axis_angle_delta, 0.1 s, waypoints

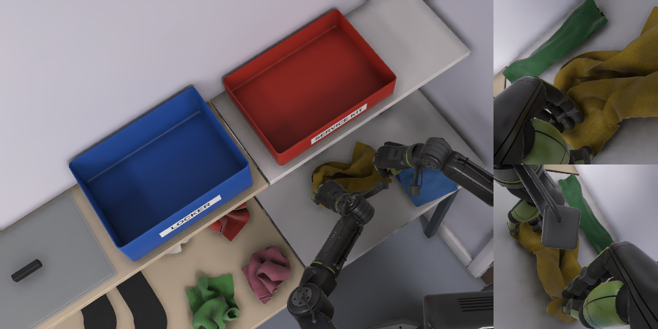R 513 -237 98, 0 0 -100, 83 56 0, 0, tips 14 38 125, 21 51 126, 4 52 127, -13 47 121, -27 49 109. L 548 -90 17, 0 1 -100, -100 -6 0, 28, tips 15 -25 124, 21 -68 125, 4 -68 125, -13 -69 122, -27 -71 109. Base. Camera 50 321 1932, 36 -13 -92, -55 -83 -10

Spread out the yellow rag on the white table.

right position: 0.0 0.0 0.1; thumb: 0.4 3.3 -1.5; index: -0.2 -1.8 -0.8; middle: 0.0 -1.0 -0.5; ring: 0.0 0.1 0.0; little: 0.0 0.0 0.0
left position: 0.0 0.0 -0.2; rotation: -0.07 1.00 0.04 0.1; gripper: 2.8; thumb: 0.0 0.0 0.0; index: 0.0 -0.1 0.0; middle: 0.0 -0.1 0.0; ring: 0.0 0.0 0.0; little: 0.0 0.0 0.0
base: 0.0 0.0 0.0
